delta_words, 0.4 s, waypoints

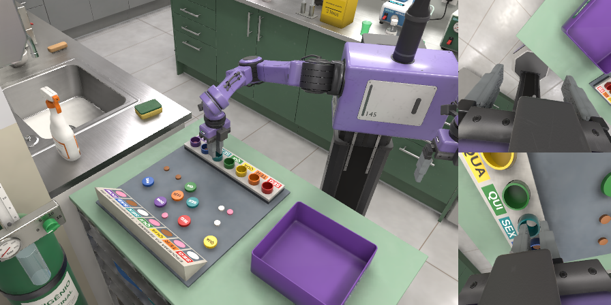R -36 883 983, 0 100 1, -75 0 -66, 19. L 501 639 627, 0 100 0, -98 0 17, 94. Base. Camera 1845, 1 67 74, 100 -1 0

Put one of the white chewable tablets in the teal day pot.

R left 2 down 1 near 2 ccw 16 L right 0 B501500500
